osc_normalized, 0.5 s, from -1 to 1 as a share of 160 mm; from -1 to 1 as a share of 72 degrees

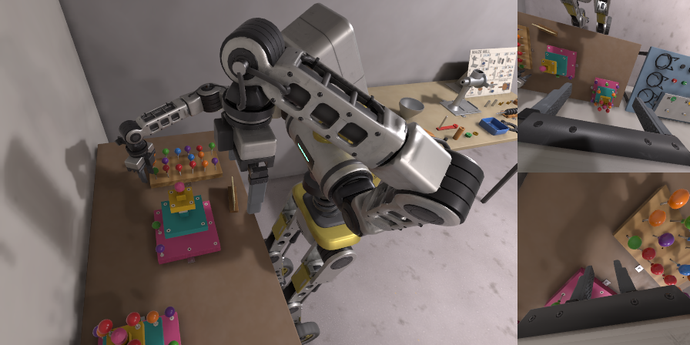R 551 -309 129, -7 -3 -100, -52 -85 6, 36. L 345 209 606, 0 0 -100, 0 100 0, 110. Base. Camera 451 530 962, -27 -65 -71, -95 29 9

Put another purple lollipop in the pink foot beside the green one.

[-0.336, -0.630, -0.010, -0.025, -0.018, -0.179, 0.34, 0.000, 0.000, 0.000, 0.000, 0.000, 0.000, -1.00, 0.000, 0.000, 0.000]
